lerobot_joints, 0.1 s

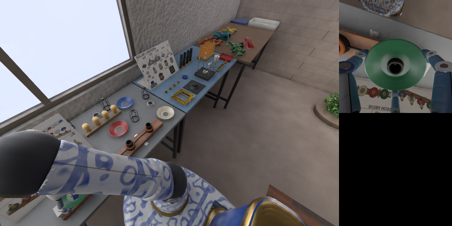R joints -51 35 -18 112 17 35 -53, 409 258 905, 2 0 -100, 25 97 1, 121, tips 0 -70 147, 59 34 147, -58 33 147. Torso joints 580. Base. Camera -12 90 1601, 40 -51 -76, -78 -62 0
{"j1.pos": -51.0, "j2.pos": 34.7, "j3.pos": -17.7, "j4.pos": 111.8, "j5.pos": 16.7, "j6.pos": 35.1, "j7.pos": -53.1, "grip.pos": 85, "thumb_x.pos": 0.0, "thumb_y.pos": -70.1, "thumb_z.pos": 146.8, "index_x.pos": 59.3, "index_y.pos": 33.5, "index_z.pos": 146.9, "middle_x.pos": -58.4, "middle_y.pos": 33.0, "middle_z.pos": 146.6, "t1.pos": 580.4, "forward.pos": 0.0, "left.pos": 0.0, "turn_left.pos": 0.0}

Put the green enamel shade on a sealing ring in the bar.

{"j1.pos": -50.4, "j2.pos": 36.1, "j3.pos": -16.9, "j4.pos": 111.9, "j5.pos": 17.3, "j6.pos": 33.5, "j7.pos": -53.5, "grip.pos": 75, "thumb_x.pos": 0.0, "thumb_y.pos": -65.6, "thumb_z.pos": 147.6, "index_x.pos": 51.3, "index_y.pos": 29.4, "index_z.pos": 148.1, "middle_x.pos": -49.7, "middle_y.pos": 29.2, "middle_z.pos": 147.7, "t1.pos": 580.4, "forward.pos": 0.0, "left.pos": 0.1, "turn_left.pos": 0.0}
